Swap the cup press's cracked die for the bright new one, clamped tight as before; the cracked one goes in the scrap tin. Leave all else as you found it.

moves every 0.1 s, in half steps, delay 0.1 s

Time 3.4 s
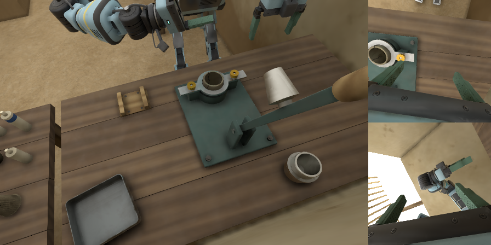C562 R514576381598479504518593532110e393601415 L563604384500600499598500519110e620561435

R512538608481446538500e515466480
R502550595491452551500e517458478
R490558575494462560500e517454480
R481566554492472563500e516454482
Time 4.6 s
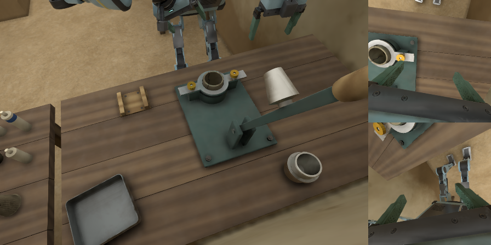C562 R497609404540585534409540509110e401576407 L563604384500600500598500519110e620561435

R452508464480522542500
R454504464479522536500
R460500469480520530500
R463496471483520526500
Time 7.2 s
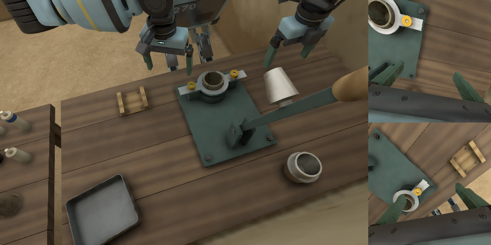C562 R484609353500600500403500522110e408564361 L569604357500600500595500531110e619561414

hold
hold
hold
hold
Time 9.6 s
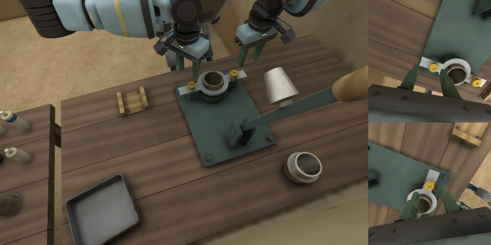C562 R498618357500600500421500562046e420564357 L546616368500600500407500463046e612575405

R510506503500508500500 L476512511500590502500e487510490
R508504503500506500500 L477512509500590502500
R506504503500504500500 L479512509500582500500
R506502501500504500500 L483508508500566500500
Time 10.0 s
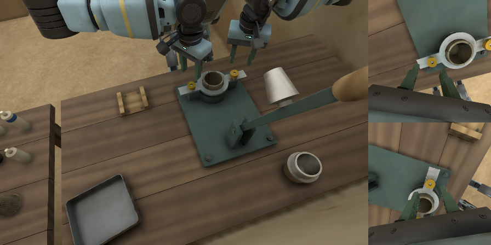C562 R500619358500600500425500566046e422564356 L541619370500600500405500530046e609578403

L489504505500538500500
L498502502500514500500
hold
hold
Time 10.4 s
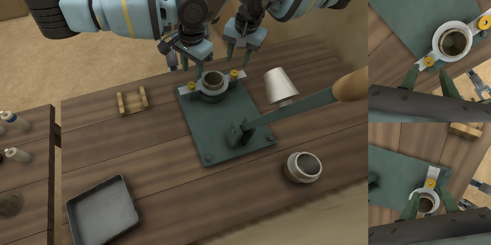C562 R500620358500600500426500567046e423564356 L539620371500600500415500553046e608579402

R498514502 L500512500
R498532502 L502528498
R498548502 L502542498
R498556502 L502548498
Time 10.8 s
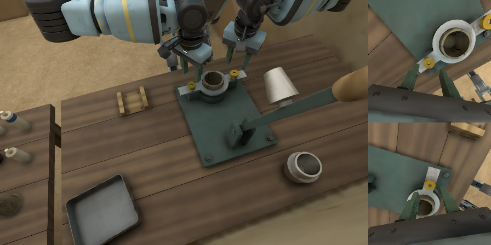C562 R500626358500600500426500567046e423567355 L539625370500600500415500552046e608583402

R498552502e497522496 L502544500
R498540500e500510498 L502534500
R500530500e502510498 L500526502e504508502
R500522500 L500520502
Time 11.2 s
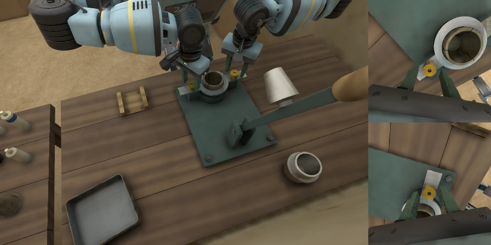C562 R499635359500600500426500567046e423571354 L540633371500600500415500552046e609587402

R500512500 L500510500
hold
hold
R500500500500500500460 L500500500500500502460
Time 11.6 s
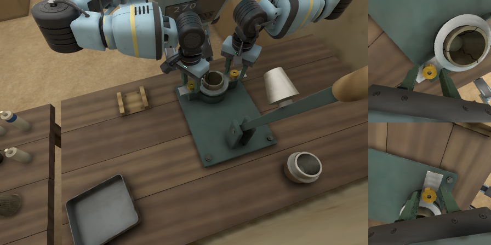C562 R499637359500600500426500567046e423572354 L540635371500600500415500552046e609587403

R500500500500500500460 L500500500500500502460
R500500500500500500462 L500500500500500500460
L498500500500500500470
hold
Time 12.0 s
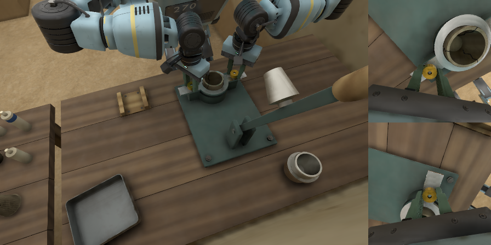C562 R500637358500600500426500567028e423572354 L540635371500600500415500552029e609587403

hold
R500500502500456500500 L498500500500456498500
R500500502500412500500 L498500500500410498500
R498500502500394502500e498504500 L498500500500394500500e500498500
R498500502498392502500 L500500500500394500500
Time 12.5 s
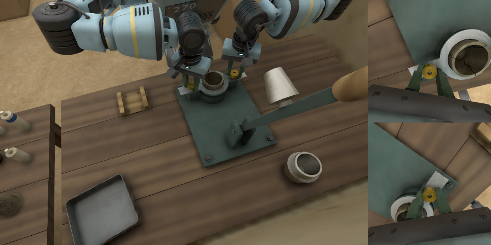C562 R500637358500600500402500522027e423573354 L540635371500600500400500503029e609587403

R498500502498394502500 L500500500500394498500
R498500502498394502500e496502499 L500500500500394498500
R498500502498394502500 L500500500500394498500
R498500502498394502500 L500500500500394498500e496494498
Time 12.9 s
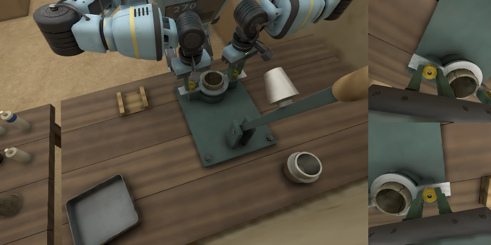C562 R500637359501600500416500446027e423574354 L540635370499600500428499430029e609588403

R498500502498392502500 L500500500500394498500
R498500502498392502500 L500500500502394498500
R498500502498394502500e500498500 L500500500502396498500
R496500499498394502500 L500500500502394498500
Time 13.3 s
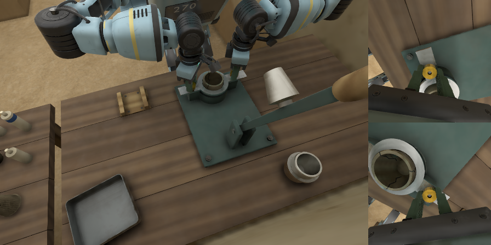C562 R500637359501600501471501404027e422576354 L540634370500600500490500401029e609588403

R496500499496392501500 L500500500500394498500e502496500
R496500499496394501500 L500500500500394500500
R498500500496394501500 L500500502502394500500
R498500500496392501500e502500500 L500500502502394498500e500498500
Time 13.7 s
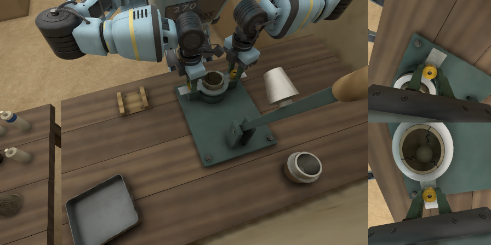C562 R500637359501600501548501412027e422577354 L540634370500600500565500424029e609588403

R498500500496394501500 L500500502502396498500
R496500499496394501500 L500500502500394500500
R498500500496392501500 L500500502500394500500e500498500
R498500500498394500500e500500500 L500500502500396500500
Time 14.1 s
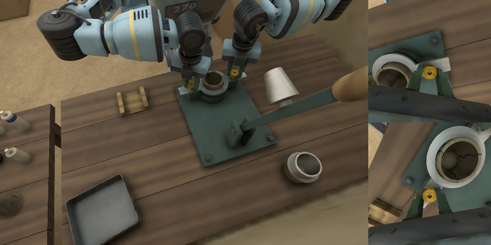C562 R500637359500600501597500474027e423577354 L540634370500600500600500493029e609588403

R498500500498396500500 L500500502500394498500
R498498500498394500500 L500500502502392498500e498498500
R498498500498394500500 L498500502502394500500
R498498500496394499500 L498500502500396500500
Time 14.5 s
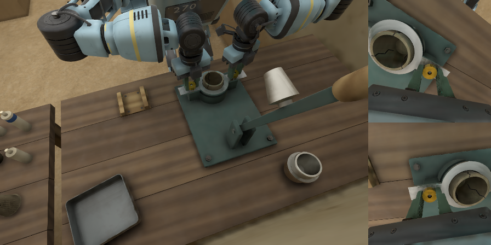C562 R500637359500600501586499550027e423578354 L540634370500600500575500566029e609588403

R498500500496394499500 L498500502500394498500
R498500500498402502500e500500500 L498500502502402498500e498496498
R498500500498438502500 L498500502502438500500
R498500500498478502500 L498500502500478500500
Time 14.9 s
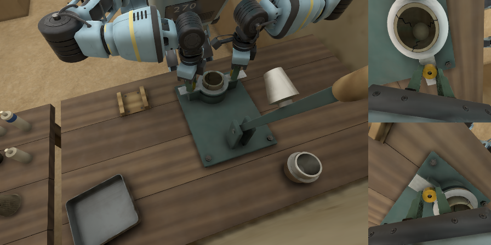C562 R500637359500600501530499595027e422579354 L540634370500600500512500599029e609588403

hold
hold
R498500500498546500512 L498500502500548500510
R498500500500594500500 L498500502500594500500
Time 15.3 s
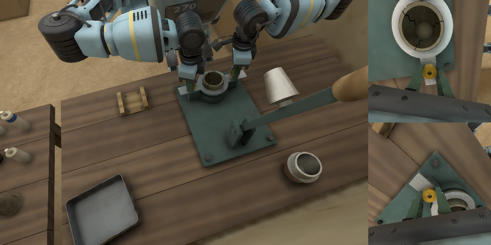C562 R500637359500600501539499592029e422579354 L540634370500600500520500598031e609588403

R498500500500612500500e504492501 L498500500500610500500
R500500500500612500500 L500500498500612502500
R502498500500610500500 L502500498500612502500e504496502
R500500500502610498500 L502500500500610500500
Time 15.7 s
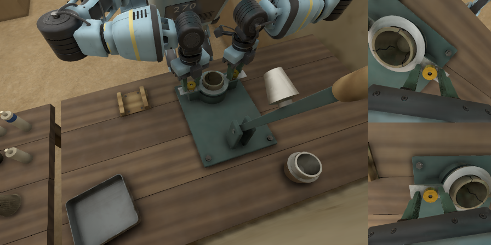C562 R499637359500600500591500542039e422578354 L540635370500600500581500559039e609588403

R500500500502610498500e498492502 L500498500500610500500
R500500500502612500500 L498500500500612500500
R502500500500610500500 L500500500500610500500
R500502500500610498500e502496500 L500502502500610500500
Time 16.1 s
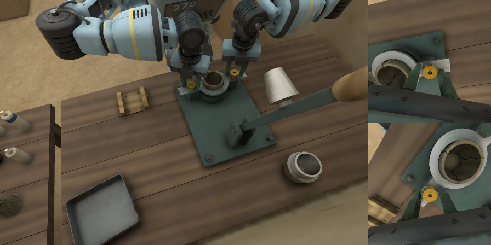C562 R500637359500600500588500452039e423577354 L540634371500600500595500469039e609587403

R500498500500610498500 L500498500500610500500e502500498
R498498500502612498500 L500498500500612500500
R500498500502612498500 L500498498500612502500
R500502500502610500500e502494500 L500502500500610500500e500498500
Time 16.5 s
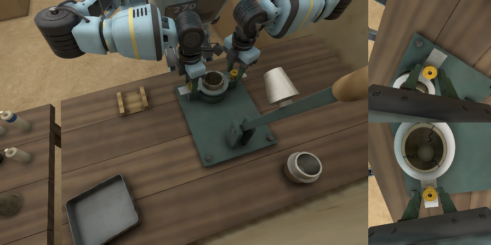C562 R499636359501600500523500403039e422576354 L540634371500600500541500409039e609588403

R500500500500610500500 L500500500500610500500
R500500500500610500500 L500500500500610500500
R500500500500610498500e500494500 L500502500500610502500e504498502
R502500498500612498500 L500500500500612502500
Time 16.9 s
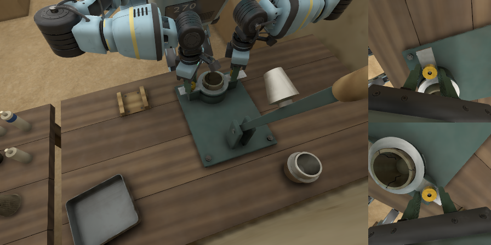C562 R499636359500600500452500412039e423575354 L540634370500600500470500405039e609588403

R500500500502612498500 L500498500500610500500
R500500500502610500500e502492498 L500500500500610500500
R500500500502608500500 L500500500500610500500
R500500500500610498500 L500500500500610502500e500496500
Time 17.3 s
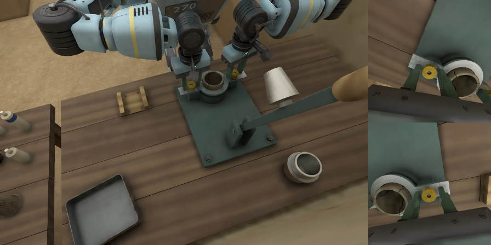C562 R500636359500600500401500486039e423573354 L540634370500600500405500468039e609588403

R500500500500612498500 L500500500500612502500
R500500500502610500500e504490501 L500500500500610500500
R500500500502610500500 L500500500500610500500
R500500500500602498500 L500500500500602502500
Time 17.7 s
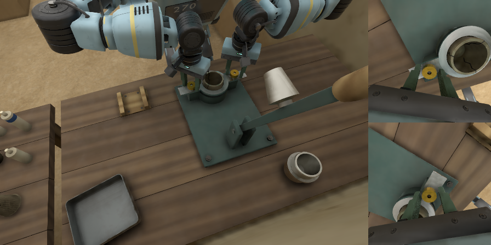C562 R500636359500600500424500565039e423572354 L540634370500600500413500549039e609587403

R500500500500566498500 L500502500500566502500
R500500500502524500461 L500500500500524500461
L500500500500504500500
R500500500500494500500 L500500500500494500500
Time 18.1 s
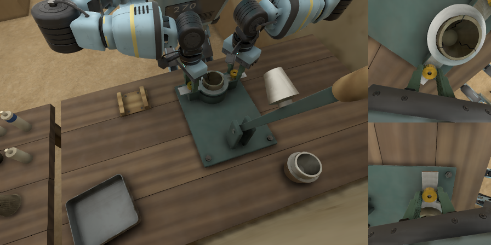C562 R500636358500600500446500584029e423572354 L540634370500600500431500572030e609588403

R500500502498454500500e500496500 L500500500500454500500e500492500
R500500502498412502500 L500498500500412500500
R500500502498394502500 L500498500500394500500
R500500502500388500500 L500498500500390498500
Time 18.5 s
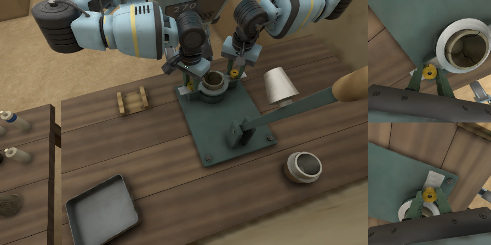C562 R500636358499600500415500553028e423572354 L540634370500600500407500536029e609587403

R498500500500388500500e496504501 L500498500500390498500e496496498
R498500500500388500500 L500500500500388498500
R498500500498388502500 L500500500500388498500
R498500500498388502500e498504500 L500500500500388498500e500496500
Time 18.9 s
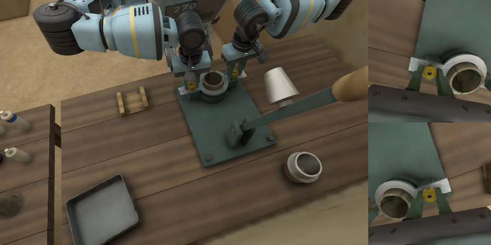C562 R500636359500600500404500472027e423574354 L540634370499600500411499454029e609588403

R498500500498390502500 L500500500500388498500
R498500500498390502500 L500500500500390498500
R498500500498388502500e498500500 L500498500502388498500
R498500500498388502500 L500498500502388498500
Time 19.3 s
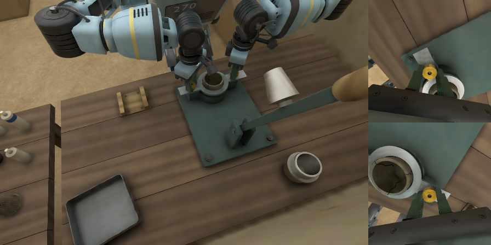C562 R500636359501600501456501410027e423575354 L540634370500600499474499403029e609588403

R498500500496390501500 L500500500502390498500e498494498
R498500500496390501500 L500500500502390498500
R498500500496388501500e498500500 L500500500502388500500
R498500500496388501500 L500500500500388500500
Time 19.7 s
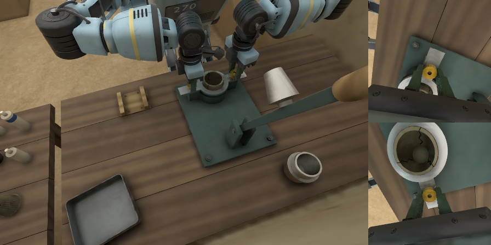C562 R500636359500600501537501407027e423576354 L540634370500600500554500416029e609587403

R498500500496388501500 L500500502500388500500
R498500500498388502500 L500500502502388500500e500498500
R498500500498390500500e500502500 L500500502502390500500
R498500500496390499500 L500500500500390498500
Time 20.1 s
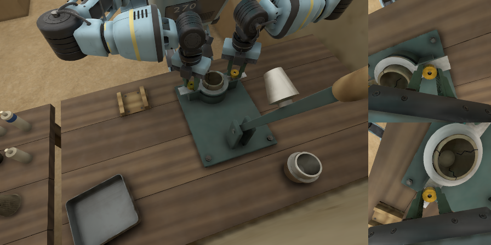C562 R500636359500600501594500466027e423577354 L540634370500600500599500485029e609587403

R498500500496388499500 L500500502500390498500
R498500500498388500500e500500500 L500500502500390500500e500496502
R498500500498390502500 L500500502500388500500
R498500500498388502500 L500500502502388498500
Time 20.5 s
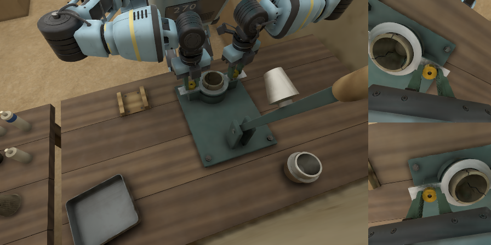C562 R500636359500600501583499556027e423578354 L540634370500600500570500571029e609587403

R498500500498390502500e498502500 L500500502502390498500e496498498
R498500500498398502500 L498500500500396500500
R498500500498434500500 L500500500500434500500
R498500500498476500500
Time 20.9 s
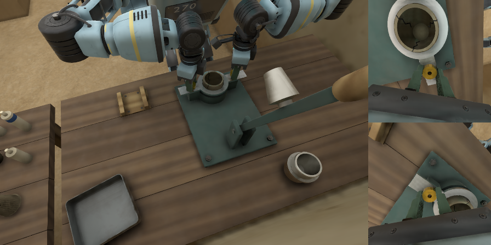C562 R500636359500600501531499595027e423579354 L540634370500600500511500599029e609587403

hold
hold
R498500500498548500512 L500500500500546500510
R498500500498594500500e502494500 L500500500500592500500
